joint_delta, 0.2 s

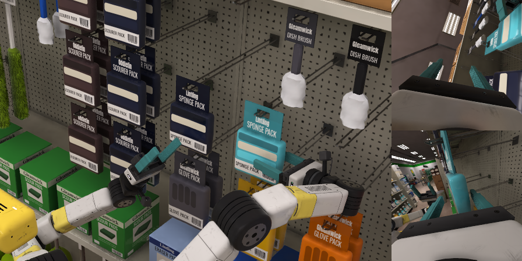R joints 12 36 -2 70 76 96 71, 688 -63 1292, 5 100 -5, 100 -5 0, 78. L joints 75 108 107 127 43 32 68, 497 151 1310, 15 -57 81, 99 8 -13, 80. Camera -565 -950 2274, 63 59 -51, 70 -72 3

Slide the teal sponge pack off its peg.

R500500500500500500501460
